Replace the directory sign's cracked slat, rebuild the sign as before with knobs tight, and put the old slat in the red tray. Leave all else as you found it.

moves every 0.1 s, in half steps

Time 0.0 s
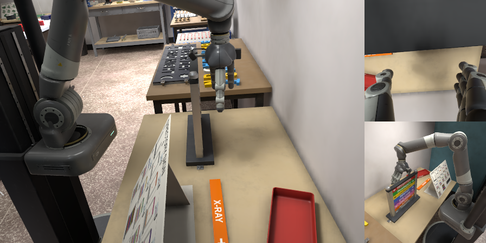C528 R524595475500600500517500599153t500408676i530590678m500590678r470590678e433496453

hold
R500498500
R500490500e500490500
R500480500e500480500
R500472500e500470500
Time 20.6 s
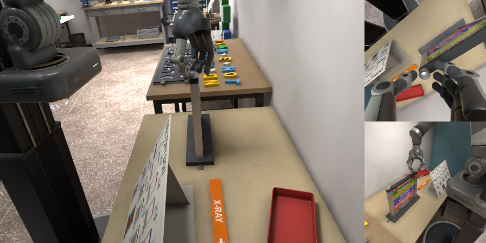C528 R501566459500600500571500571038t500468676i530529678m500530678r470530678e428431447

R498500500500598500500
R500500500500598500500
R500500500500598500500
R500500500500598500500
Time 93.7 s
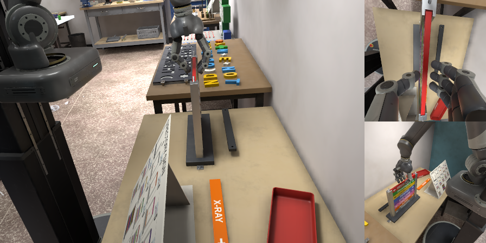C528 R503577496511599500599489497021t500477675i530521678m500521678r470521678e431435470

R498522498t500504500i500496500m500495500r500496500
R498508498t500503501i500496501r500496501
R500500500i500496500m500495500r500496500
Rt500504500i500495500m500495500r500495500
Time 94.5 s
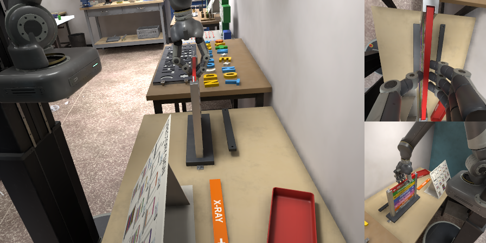C528 R502578495511599500599489497007t500485675i530514677m500514677r470514677e434436471

R500468500t500528484
R500442500i500484493
R498432500t500528484
R500438500i500484493
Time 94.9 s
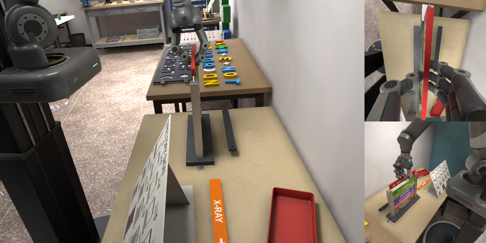C528 R502566496511599501599489497006t500485674i530514677m500514677r470514677e427433468

R502464500t500528485r500484493
hold
hold
hold
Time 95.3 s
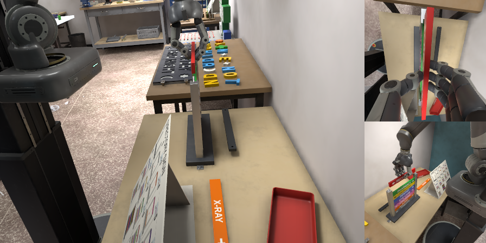C528 R503564496511599500599489497006t500485674i530514677m500514677r470514677e425432466

hold
R524490472500494500500
R552486444500488500500
R575498423500484500500
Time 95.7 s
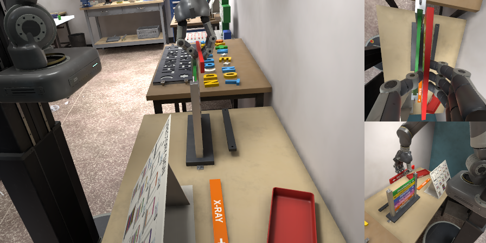C528 R510562488511599501599489503006t500485674i530514677m500514677r470514677e427432465

R582520414500482500500
R580550418500480500500
R573576425500480498500
R563592431500482498500
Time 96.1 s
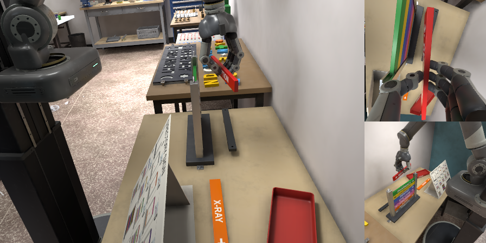C528 R527575470510599502598490518006t500485674i530514677m500514677r470514677e444439461

R558598436500484498500
R558600440500484498500
R558600440500482498500
R558600440500482496500
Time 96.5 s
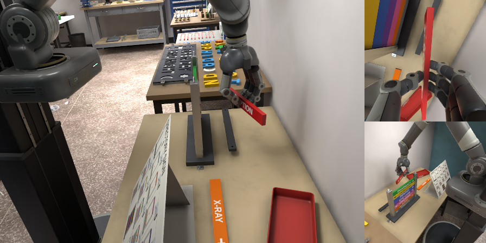C528 R540597457509600503595490531006t500485674i530514677m500514677r470514677e463454454

R558600438500484496500
R558600440500484498500
R558602442500482498500
R554606446500484496500
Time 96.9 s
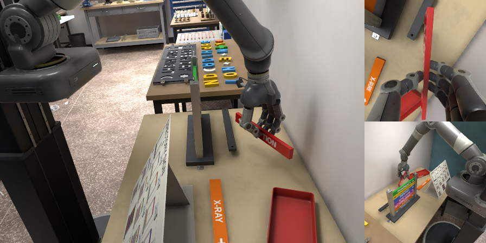C528 R551617445508600504591491541006t500485674i530514677m500514677r470514677e479475444

R545606453500488496500
R526602474500492498500
R509594491
R500568502500500496500
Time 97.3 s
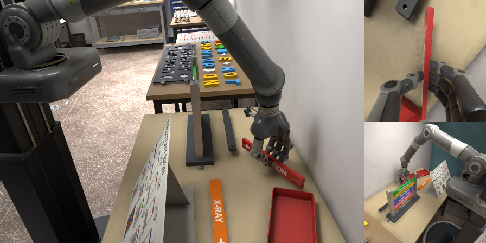C528 R557641438508600505588490547006t500485674i530514677m500514677r470514677e487496438

R498540504t500521490i500487495m500488495r500487495
R500518502t500507497i500496498m500496498r500496498
Rt500499500i500501500m500501500r500501500
Rt500498500i500502500m500502500r500502500
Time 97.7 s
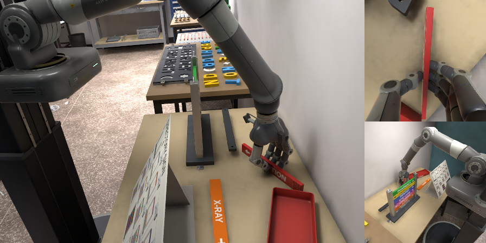C528 R558645438510599505588489547009t500483675i530515677m500515677r470515677e488500438

Rt500497500i500503500m500503500r500503500
Rt500496500i500504500m500504500r500504500
Rt500493500i500506500m500506500r500506500
Rt500494501
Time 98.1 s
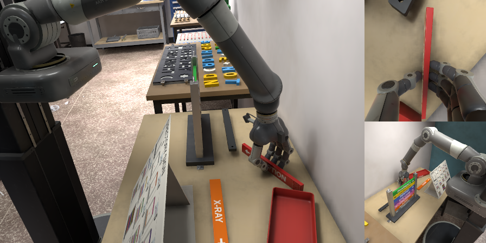C528 R558645438510599505588489547019t500478675i530520677m500520677r470520677e488500438

Rm500504501
Ri500502501
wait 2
R500468500t500499500
R496432502t500497501i500502500m500502500r500502501e485442511
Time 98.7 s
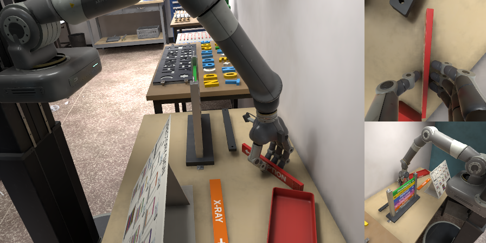C528 R557643438510599505588489547024t500476676i530523678m500523678r470522678e487498438

R485404515500506500500
R470396532500510502500
R461390543500514502500t500499500r500501500
R455392547500516502500
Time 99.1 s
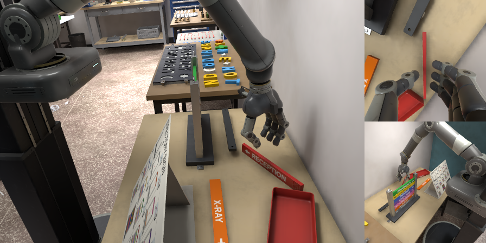C528 R552620444511599504591488541028t500473676i530525678m500525678r470524678e480477444

R453392547500516502500
R453392547500516502500
R455390547500516502500
R453392547500518502500
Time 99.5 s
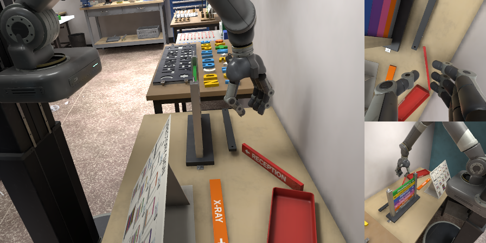C528 R542596454512599503595488529029t500473676i530525678m500525678r470524678e465456453

R451396552500518502500
R448400556500518504500
R437418567500518504500
R425442577500518502500
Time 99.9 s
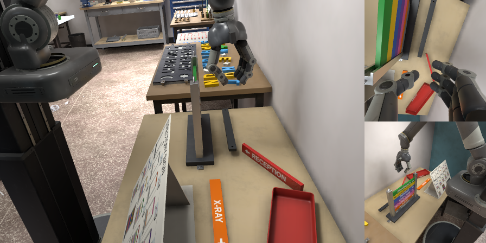C528 R530575467512599502598488516029t500473676i530525678m500525678r470524678e447441460

R418472586498518502500
R414498590498518502500
R414514592500518502500
R418524586500516502500
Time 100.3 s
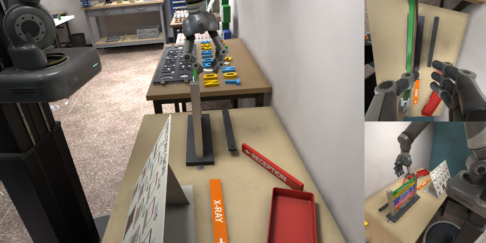C528 R511573486512599500599488502029t500473676i530525678m500525678r470524678e434436468

R440544560500510502500
R466562534t500504500i500496500m500496500r500496500
R489560513502502502500t500508498i500495499m500496499r500496499
R498544502t500504500i500496500m500497500r500497500
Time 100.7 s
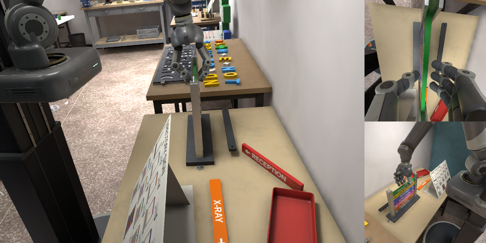C528 R503584496511599499599489497024t500476676i530522678m500523678r470522678e436438475

R498522500t500505500i500495500m500495500r500495500
R498506500t500504500i500495500
Rt500505500i500495500m500495500r500495500
Rt500505500i500495500m500495500r500495500
